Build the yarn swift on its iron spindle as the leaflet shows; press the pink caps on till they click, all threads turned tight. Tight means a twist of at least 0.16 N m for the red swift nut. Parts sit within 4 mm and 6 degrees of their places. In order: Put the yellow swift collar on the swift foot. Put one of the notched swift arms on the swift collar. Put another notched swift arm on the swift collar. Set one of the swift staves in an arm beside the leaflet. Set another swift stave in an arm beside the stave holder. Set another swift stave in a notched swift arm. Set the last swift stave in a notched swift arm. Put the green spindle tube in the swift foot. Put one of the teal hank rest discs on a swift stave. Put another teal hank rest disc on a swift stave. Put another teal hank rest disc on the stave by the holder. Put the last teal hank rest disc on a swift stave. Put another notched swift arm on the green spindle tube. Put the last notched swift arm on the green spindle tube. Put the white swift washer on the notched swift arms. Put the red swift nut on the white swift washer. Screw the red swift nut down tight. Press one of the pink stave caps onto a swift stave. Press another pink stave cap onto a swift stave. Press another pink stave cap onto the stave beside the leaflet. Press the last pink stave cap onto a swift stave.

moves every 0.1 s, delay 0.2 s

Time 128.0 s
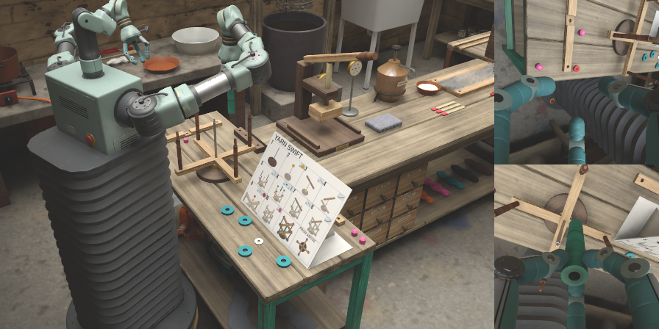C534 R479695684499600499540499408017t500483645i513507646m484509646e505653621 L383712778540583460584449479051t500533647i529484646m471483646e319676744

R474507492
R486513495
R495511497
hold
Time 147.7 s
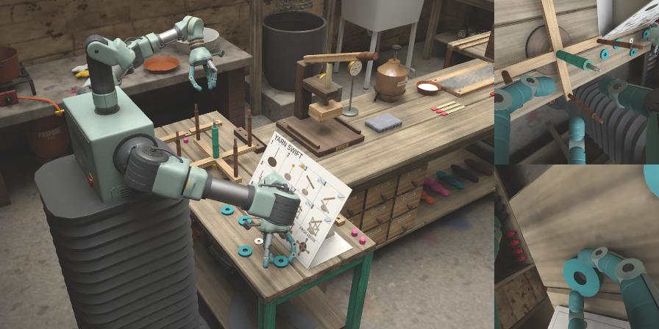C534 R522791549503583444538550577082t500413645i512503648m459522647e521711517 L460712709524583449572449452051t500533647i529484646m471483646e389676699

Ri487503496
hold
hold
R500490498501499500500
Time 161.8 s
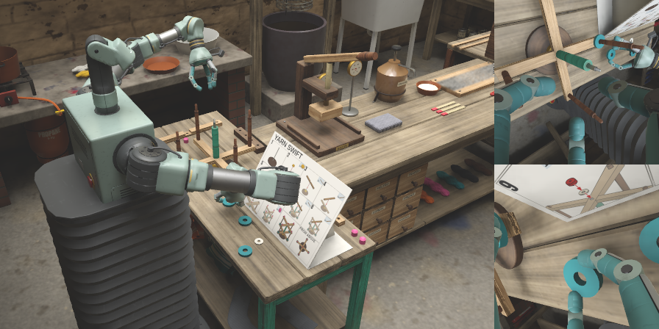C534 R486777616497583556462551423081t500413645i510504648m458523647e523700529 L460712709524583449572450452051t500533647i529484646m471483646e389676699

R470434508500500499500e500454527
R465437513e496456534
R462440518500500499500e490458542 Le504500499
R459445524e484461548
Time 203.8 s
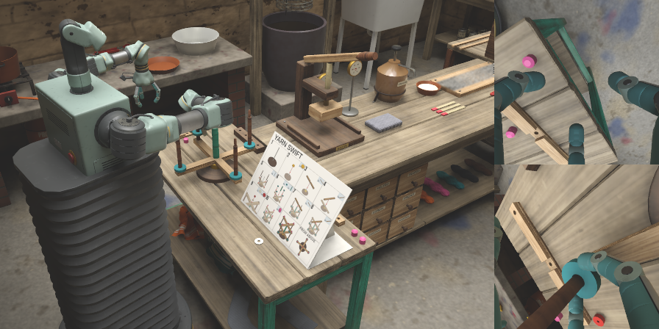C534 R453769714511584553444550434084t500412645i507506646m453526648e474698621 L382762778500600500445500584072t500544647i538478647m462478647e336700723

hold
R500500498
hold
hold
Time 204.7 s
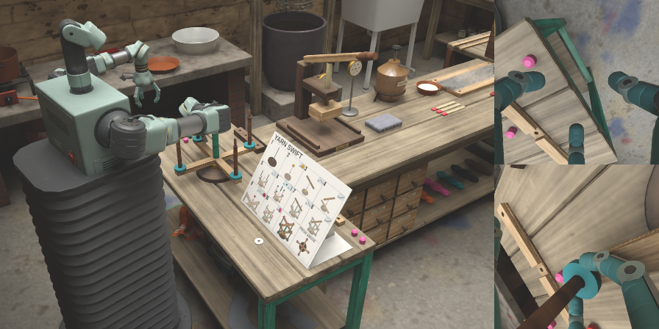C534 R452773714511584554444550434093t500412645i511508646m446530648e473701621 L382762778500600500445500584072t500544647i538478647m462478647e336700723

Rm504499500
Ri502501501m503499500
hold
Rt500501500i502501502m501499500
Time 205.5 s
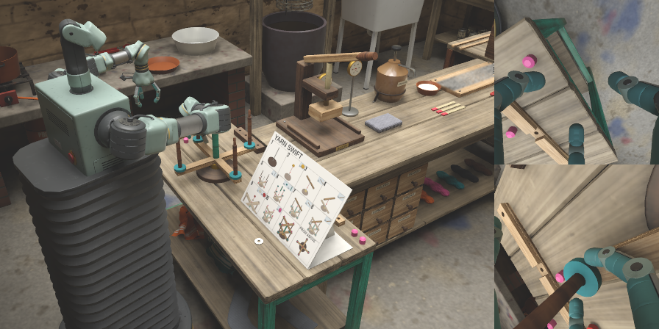C534 R452773714511584554444550434095t500414645i515509648m446531647e473701621 L382762778500600500445500584072t500544647i538478647m462478647e336700723

Ri499501498
R500497498i501502498 L501498497
R500488497t500501500 L507499492
R499477496i502501499 L514500484
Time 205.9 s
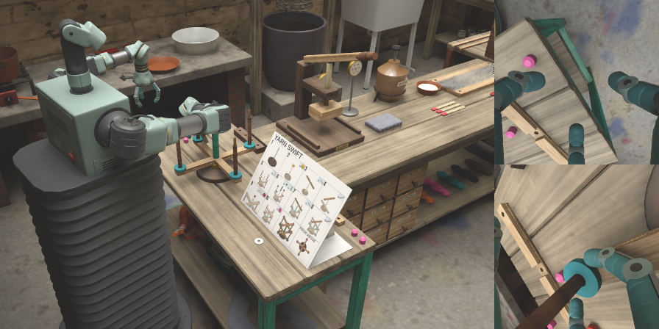C534 R453773714511584554444550434095t500413645i514509646m446531647e473701621 L382762778500600500445500584072t500544647i538478647m462478647e337700723

R499466495i501499500 L525503474
R498461495i500498501 L533505466
R498459494t500499500 L543509457
R499459493e506469500 L548513452
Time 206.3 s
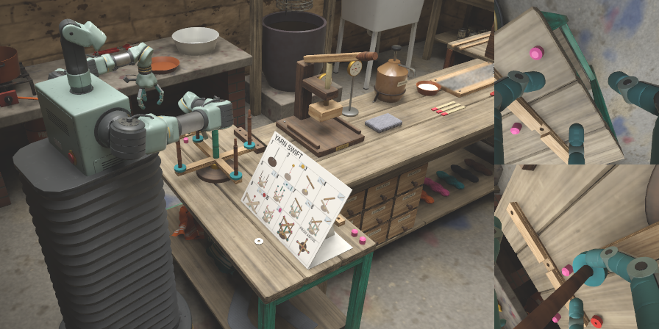C534 R452764713511584554444550434095t500414645i516510646m446531647e476694620 L389764771500600500445500584072t500544647i538478647m462478647e337702722

R499458494 L550517450
R499457493500501500500t500501500 L549520451
R500454490499504502500 L542523457
R503451486498508505500 L533526466500499499500e524517493
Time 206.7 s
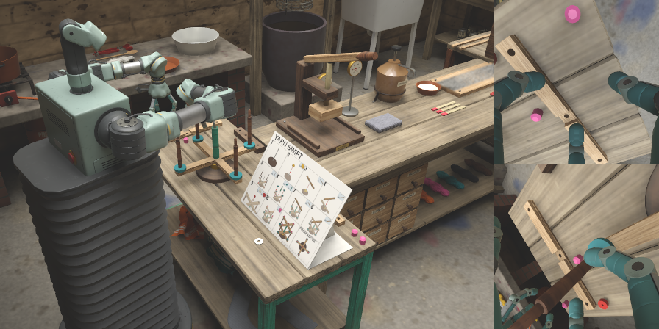C534 R452750711511584554444550434095t500413645i515509647m446531647e479683619 L407770754499600500445499584072t500544647i538478647m462478647e344708721

R509450477496511508500 L520525478
R514452468495514510500t500499500 L510522488
R523458456494518512500 L503515494
R530465447493522513500
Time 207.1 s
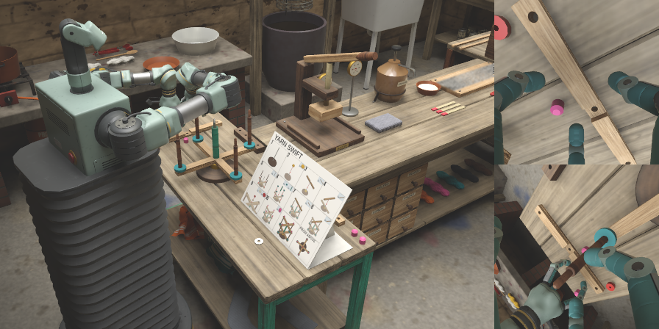C534 R455733704511586549432543440095t500413645i515509647m446531647e483671615 L416779745500600500445500583072t500544647i538478647m462478647e350713719

R536474440492524514500
R538482437492526514500
R540490436491528514500t500501500
R540496436491529513500
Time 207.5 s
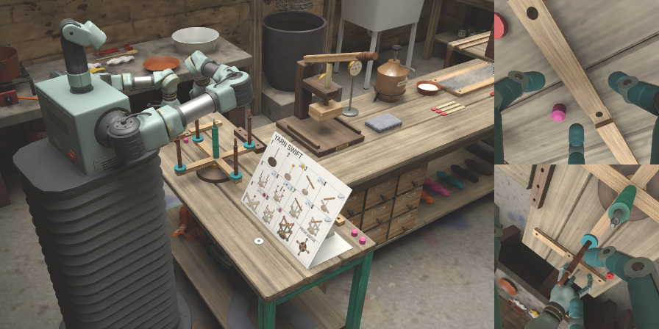C534 R466723685509592539412526459095t500413645i515509647m446531647e494665599 L416781745500600500445500583072t500544647i538478647m462478647e350714718

R541500436490529512500
R541503436490528511500
R541506436490528509500t500499500
R541509436490527508500
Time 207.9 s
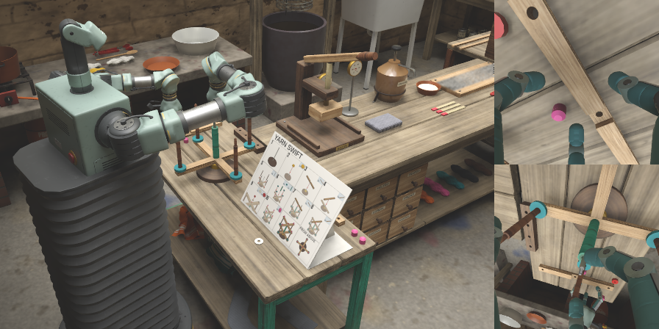C534 R480723662506596526401508491095t500414645i515509647m446531647e502665581 L416781745500600500445500583072t500544647i538478647m462478647e350714718

R541511437490527507500
R541512438491525506500
R541514438492523505500t500501500
R541516438492521504500e503506452
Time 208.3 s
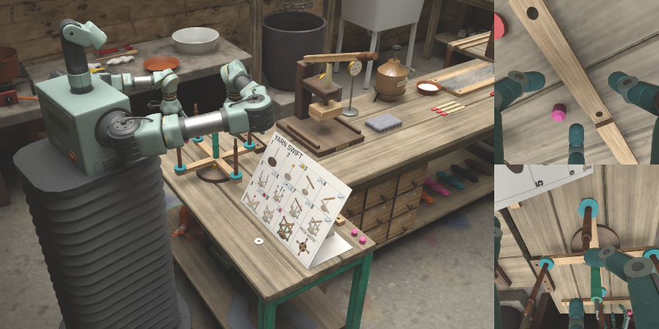C534 R495727640503599513403500523095t500413645i515509647m446531647e507667562 L416781745500600500445500583072t500544647i538478647m462478647e350714718

R540517439493519503500e500504456
R539517442493517502500e499506460
R535516448495514501500t500499500e498509465
R530514455496510500500e497508470
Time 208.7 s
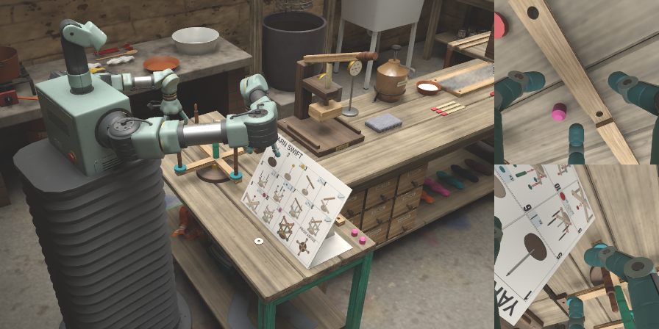C534 R509733618501600505411498546095t500414645i515509647m446531647e507669545 L416781744500600500445500583072t500544647i538478647m462478647e350715718

R523513464497507500500e497505477
R517509474498504500500e498505486
R509504485t500501500
R503502493499501500500
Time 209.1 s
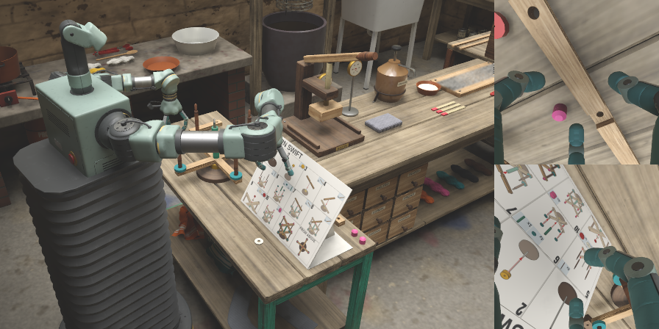C534 R519738605500600501416500555095t500413645i515509647m446531647e506671535 L416781744500600500445500583072t500544647i538478647m462478647e350714718

hold
hold
R499498500t500499500
hold
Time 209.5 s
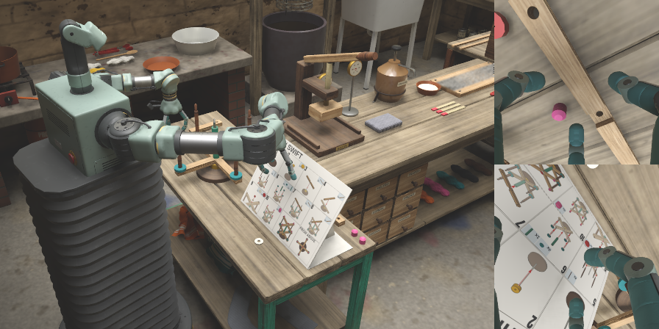C534 R520739603500600500417500556095t500414645i515509647m446531647e506672534 L416781745500600500445500583072t500544647i538478647m462478647e350714718

hold
R499498500
R498498501t500501500 L499499500
hold
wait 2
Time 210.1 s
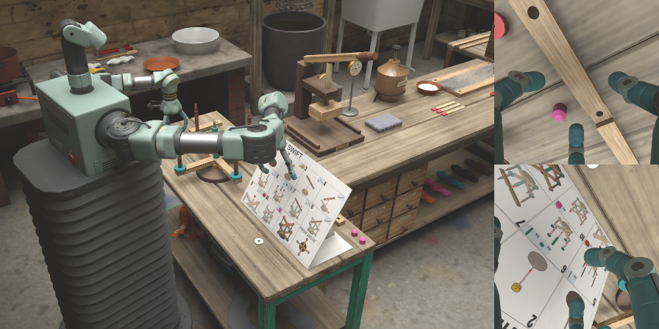C534 R520738603500600500417500556095t500413646i515509647m446531647e506672534 L416781745500600500445500583072t500544647i538478647m462478647e350714718

Rt500499500
L499498499
L499501499500501500500
L499506500
Rt500501500 L499512500
L499515500
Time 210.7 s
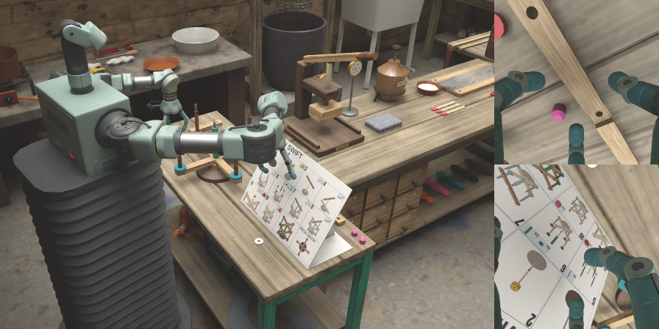C534 R519738603500600500417500555095t500413645i515509647m446531647e506672534 L416782745500600500445500584072t500544647i538478647m462478647e350715718

L499516500
L499516499
Rt500499500 L499514499
L499511499
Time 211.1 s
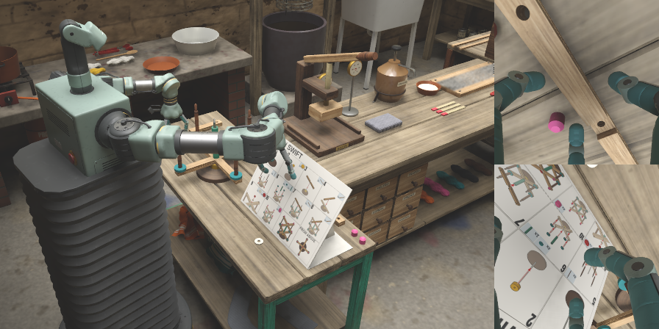C534 R519738603500600500417500555095t500414645i515509647m446531647e506672534 L416788745500600500445500584072t500544647i538478647m462478647e351718717

L499507500
Rt500501500
hold
L499499499
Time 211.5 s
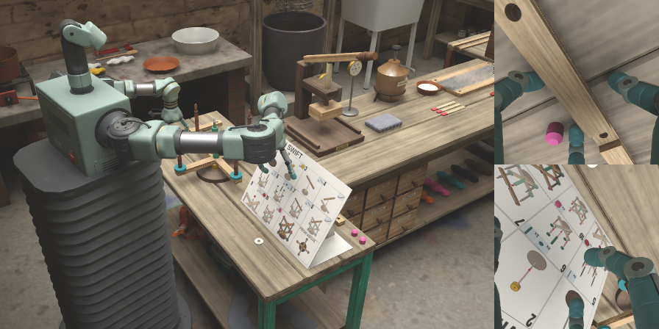C534 R519738603500600500417500555095t500413646i515509647m446531647e506672534 L416791745500600500445500584072t500544647i538478647m462478647e352719716

hold
Rt500499500
Lt500482500
Lt500484502
Lt500484501
Lt500484499
